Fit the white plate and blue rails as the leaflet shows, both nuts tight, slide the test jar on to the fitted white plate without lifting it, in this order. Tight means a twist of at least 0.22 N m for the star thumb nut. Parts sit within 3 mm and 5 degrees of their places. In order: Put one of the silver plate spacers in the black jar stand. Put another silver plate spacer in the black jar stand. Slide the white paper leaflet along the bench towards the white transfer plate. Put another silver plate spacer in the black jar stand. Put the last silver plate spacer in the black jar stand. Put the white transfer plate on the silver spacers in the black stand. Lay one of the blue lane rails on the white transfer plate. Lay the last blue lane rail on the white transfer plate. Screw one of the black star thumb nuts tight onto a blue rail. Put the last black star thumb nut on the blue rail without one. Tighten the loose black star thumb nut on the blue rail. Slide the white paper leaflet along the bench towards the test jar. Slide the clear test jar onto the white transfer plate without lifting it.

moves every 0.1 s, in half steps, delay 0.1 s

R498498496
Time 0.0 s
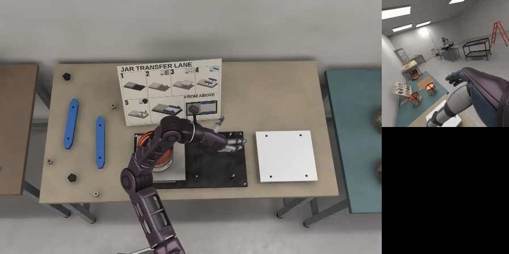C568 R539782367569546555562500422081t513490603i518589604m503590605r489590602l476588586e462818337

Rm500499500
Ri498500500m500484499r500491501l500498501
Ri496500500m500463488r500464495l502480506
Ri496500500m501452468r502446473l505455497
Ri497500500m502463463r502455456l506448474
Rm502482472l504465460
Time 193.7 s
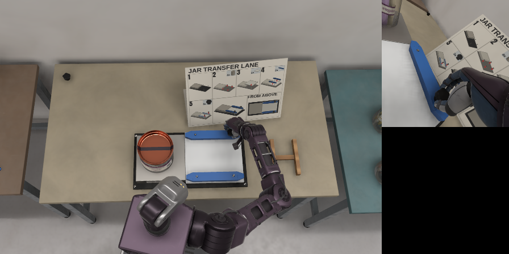C568 R551882405499600499445500584026t514520604i520557605m505559605r492535547l482535543e578828323

Rt501494500i500505500m500505500
Rt500486500i500514500m500514500r500500503l500500502
Rt499489500i499514500m500511500r500499503l501499503
Rt498494500i499508500m500506500r500500506
Ri499501500l501499504
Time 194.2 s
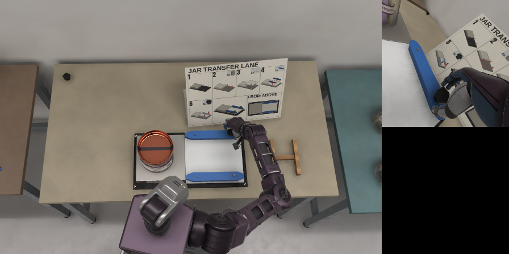C568 R551883405499600499446500584050t514508604i521570605m505571606r492534550l481534545e578828323

Rt499501500m500498500
R497498500r500500502l500500503
hold
hold
R497498500500494500500l500500501
R497500500500468500500
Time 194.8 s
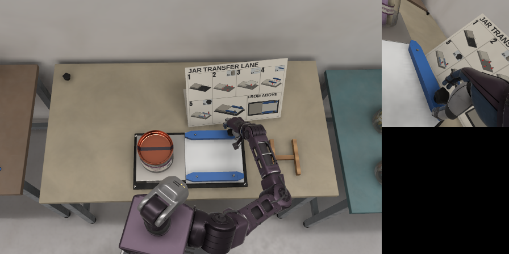C568 R551883405499600499446500584051t513508604i520571605m505571606r492534555l482533549e578828323

R499500498500438500500
R497498500500420500500
R497496500500420500500
R497496500500448500500
R496498498502478499500
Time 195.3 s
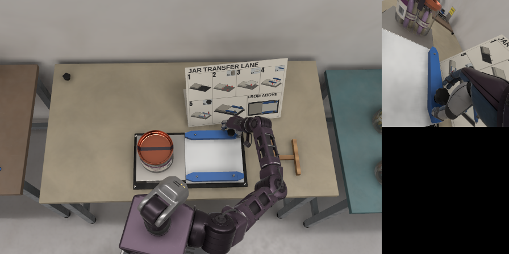C568 R551883405499600498413500549051t513508604i520571605m505571606r492534555l482533550e574826332

hold
hold
R499500498500500500500
hold
hold
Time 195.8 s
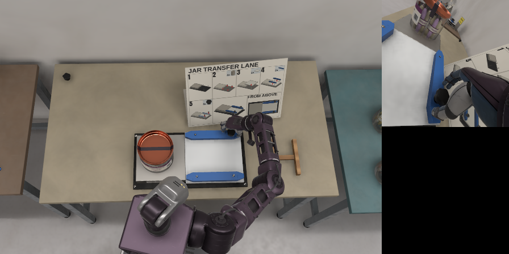C568 R551882405500600499409500540051t513508604i520571605m505571606r492534555l482533550e572825334

hold
Rt500505500i500495500m500495500
hold
Rt500505500i500495500m500495500
Rt500504500i500495500m500494500
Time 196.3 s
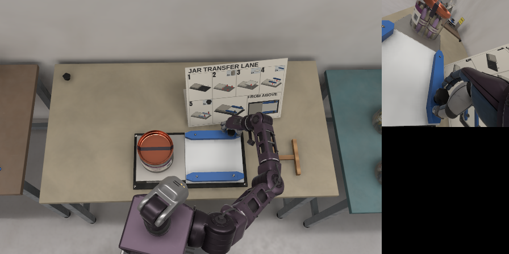C568 R551883405499600499408500540043t513511604i520567605m505567606r492534555l482533550e572825334

Rt500504500i500495500m500494500
Rt500504500i500495500m500494500
Rt500504500i500495500m500494500
Rt500504500i500495500m500494500
Rt500504500i500495500m500499499
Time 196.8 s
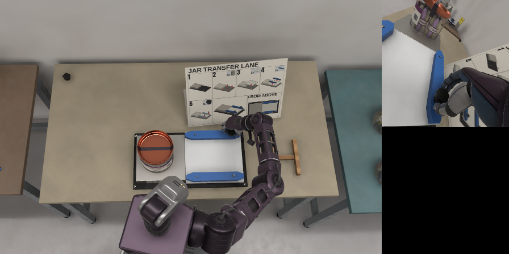C568 R551883405499600499408500540031t513516604i520560605m505559606r492534555l482533550e572825334

R499498498t500499500i500495500
R499498498500514500500t500507499i500497499m500494498
R499498498500542500500t501521494i499491497m500487496r500500498l500500498
R500500497500562500500t502528491i498488496m500485495l501500498
R500498497500570500500t504528491i498488496m499484494r500500497
R500498500500572500500t507530489i497486495m499482492l501501498
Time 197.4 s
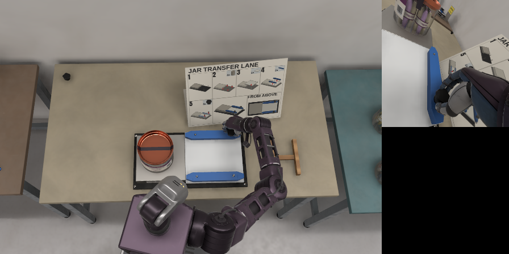C568 R551883405499600499417500556027t511518604i521556605m505559606r492534555l482533549e576827329

R501498502502574499500t511532487i497484494m499479491r500500498
R501498502502564499500t515534486r500500498l500500498
R500498500500546500500i497484494r500500498l500500498
R502496499500534500500t519533486m498479491r500500498
R499498498500498500500t520534485r500500498l500500498
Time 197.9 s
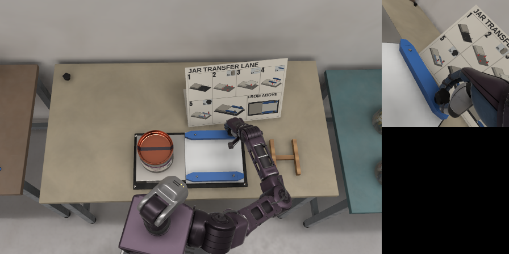C568 R551883405499600499462500593024t502521603i522555605m507559605r492534551l482533546e579829321

Rt521534485i496484494m497478490r500500498
Rt522534485l500501498
hold
Rt522535484i495483494m500479491r500501499
Rt515531488i496485495m500482493
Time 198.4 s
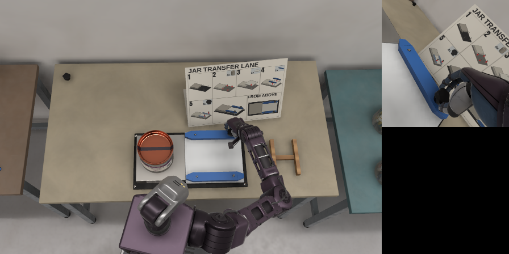C568 R551883405498600499460500592024t505520603i522555605m504558606r492534549l482534544e579829321

Rt509513497i498494498m500492497
Rt499499500i501500500m499500500r500499501
Rt500497500i501502500m499503500
Rt500495500i501504500m499504500
Rt505486500i501514500m499513499r500500502l500499503
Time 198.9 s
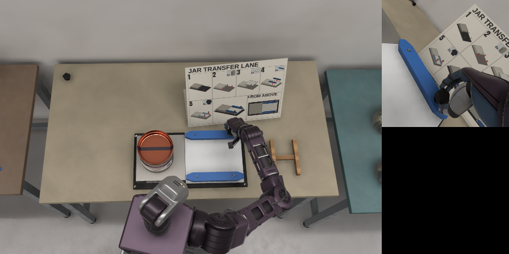C568 R551883405498600499461500592028t503518603i522557605m505560606r492533549l482534543e579829321

Rt507487501i498515500m500513499r499501504
R497500500t507492501i498510500m501507499
Rt505499501m501501500r500500503l500499504
Ri499499500r500500502
Ri499499500r500500502l500500503
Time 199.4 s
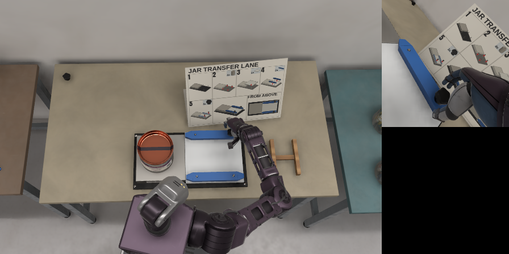C568 R551883405499600499461500592053t511506604i521571605m505572605r492534553l482533547e579829321

Rt501501500r500500502
hold
hold
R497478500
R497458500
R499450498
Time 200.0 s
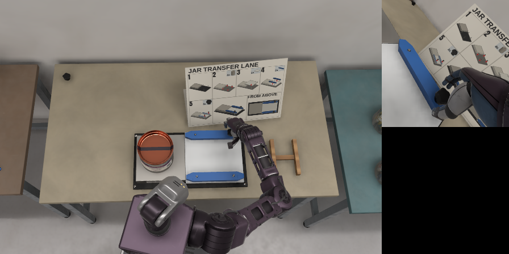C568 R551882405498600499461500592051t512508605i520571605m505571605r492534555l482533550e579829321

R499454498
R499462498
R497470500
hold
R497492500
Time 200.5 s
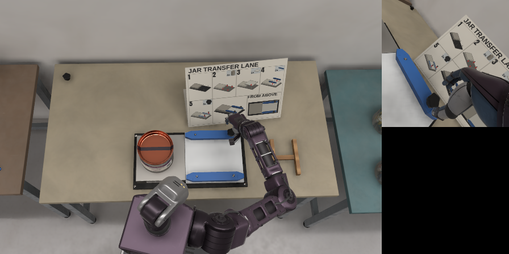C568 R551871405499600499461500592051t512508605i520571605m505571605r492534555l482533550e582825321

hold
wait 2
Ri500501500m500499500
Rt500496500i498506501m500490496
Rt500489500i496512500m499473482
Rt500484499i495514499m500468467
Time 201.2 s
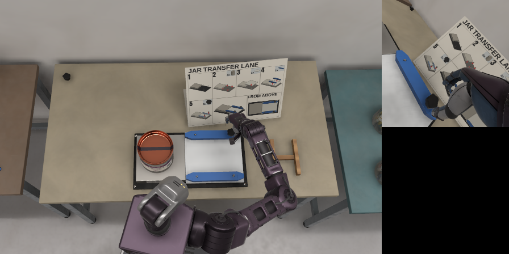C568 R551871405499600499461500592051t512506605i519574606m505565603r492534555l482533550e582825321

Rt500485499i494513498m501477463
hold
hold
Rm500500496
Rm500500498
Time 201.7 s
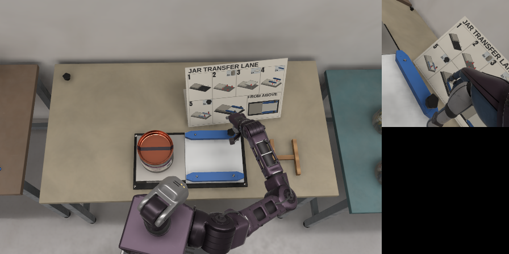C568 R551871405499600499461500592061t512490603i513589604m505537564r492534555l482533550e582825321

hold
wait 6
R503494500503500510500t500509502i500491502
R511486501506500521500t500517502i500483502
R521478504507502528500t500516501
R527474504506504533500t500511500i500489500
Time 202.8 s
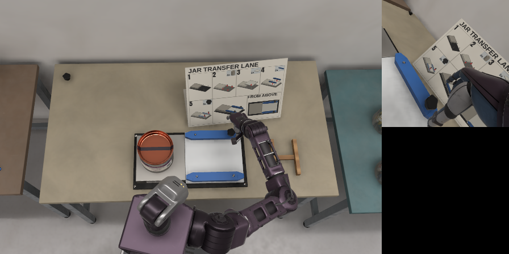C568 R552869405492600501461496592050t512497605i512581605m505537562r492534555l482533550e583825320

R528470506506506536500t500502500i500497500
R531466506506508539500t501516498i501483498m500500498r500500498l501500499
R533460506504508537500t500507500i500496500m500499500r499500500l501500500
R536458507502508537500t501516498i501487498m500500498r500500498l500500499
R539454510500510538500t500493500i500508500m500500501r500500501l500500501
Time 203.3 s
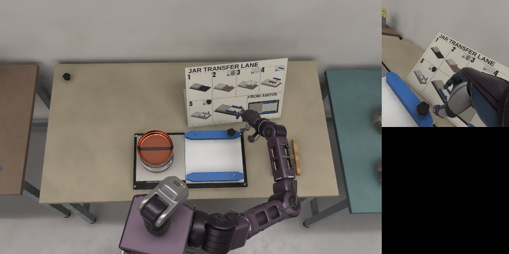C568 R559861407462592507470481593022t513515604i513562605m505537561r492534554l482533549e584824317

R542452510499512537500
R544448510496514537500
R547446511494514533500
R551442513491516533500
R554442513489518532500
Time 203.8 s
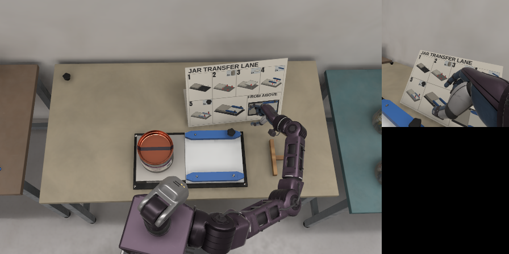C568 R568850410438578510485476596032t513509604i513569605m505537562r492534555l482533550e584822320

R557440513485522530500
R558442512484524525500
R558444512484526521500
R558448512482528519500
R557454510481530515500
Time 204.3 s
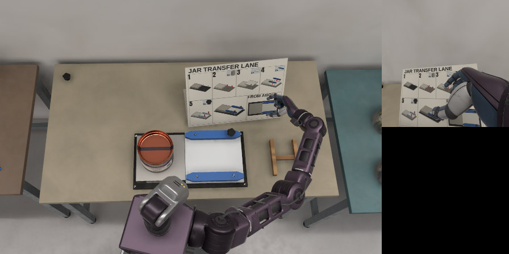C568 R584834414422560516510487599033t513508604i513570605m505537562r492534555l482533550e586814325

R556460509482532512500
R553468509482534507500
R550476508483534504500
R546482509483534501500
R541488506484532500500
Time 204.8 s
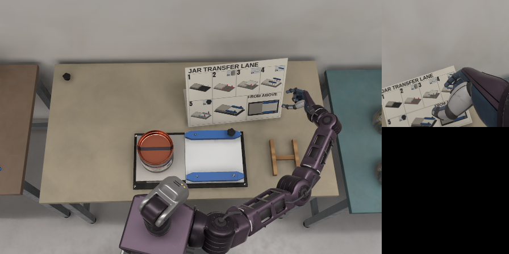C568 R598825417422556529537504593033t513508604i513570605m505537562r492534555l482533550e589806326

R532494505486528498500
R527498504490524498500e507486489
R518500503492520496500
R511500501495514497500
R504502499496508498500
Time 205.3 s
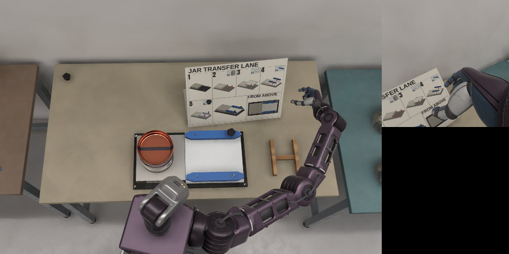C568 R607824419430560539557514581033t513508604i513570605m505537562r492534555l482533550e591802325

hold
hold
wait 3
R495498497
hold
hold
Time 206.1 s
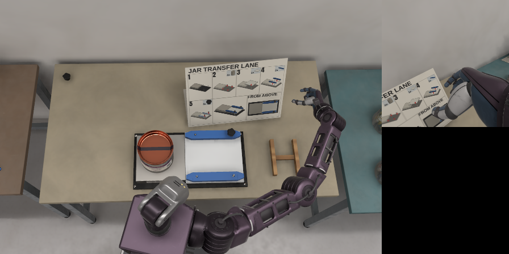C568 R608825419432561541560515578033t513508604i513570605m505537562r492534555l482533550e591802324

hold
B500502503
B501506510
B502513519
R491498502 B503521530
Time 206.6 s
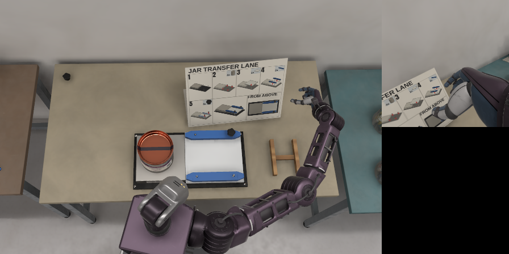C568 R606825421432561540559515579033t513508604i513570605m505537562r492534555l482533550e590802326

B503527540
B504533549
B505539556
B505544564
B504547570
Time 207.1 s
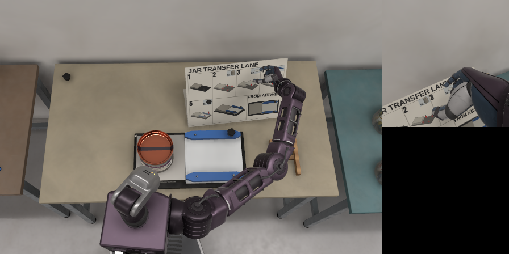C568 R572825441427561530548515587033t513508604i513570605m505537562r492534555l482533550e566802348

B504550575
B505553577
B505554579
B505553579
B505552578
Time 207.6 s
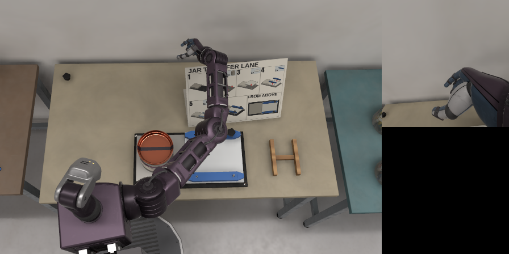C568 R490825469421561506519515597033t513508604i513570605m505537562r492534555l482533550e517802376

B505552576
B504550573
B504545566
B504541561
B504535552
